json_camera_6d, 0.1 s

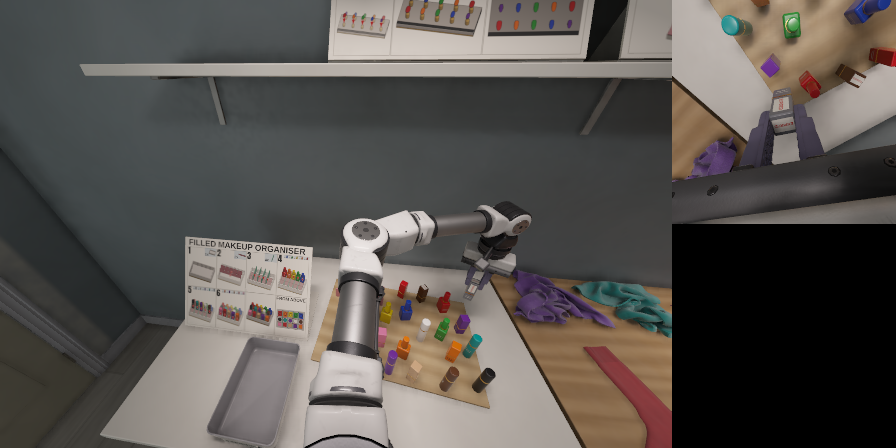R 403 170 651, 0 82 57, -84 -31 44, 22. Base. Camera 713, 0 -82 -57
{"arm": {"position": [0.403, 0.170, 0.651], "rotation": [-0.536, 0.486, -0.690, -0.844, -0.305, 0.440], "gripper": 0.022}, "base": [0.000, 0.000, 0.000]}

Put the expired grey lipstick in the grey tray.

{"arm": {"position": [0.352, 0.168, 0.635], "rotation": [-0.513, 0.488, -0.706, -0.858, -0.289, 0.425], "gripper": 0.000}, "base": [0.000, 0.000, 0.000]}
